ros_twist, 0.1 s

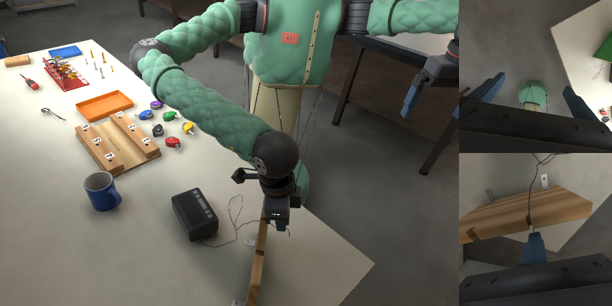R 963 -180 172, 4 20 -98, -98 21 0, 0. L 813 149 384, 0 0 -100, 0 -100 0, 110. Camera 1373 -327 744, -75 4 -66, 2 100 4

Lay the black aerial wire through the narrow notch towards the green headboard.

right_twist: {linear: {x: 0.000, y: 0.015, z: -0.036}, angular: {x: -0.19, y: -0.01, z: 0.00}}
right_gripper: {position: 0.000}
left_twist: {linear: {x: 0.000, y: -0.002, z: 0.000}, angular: {x: 0.00, y: 0.00, z: 0.00}}
left_gripper: {position: 0.110}
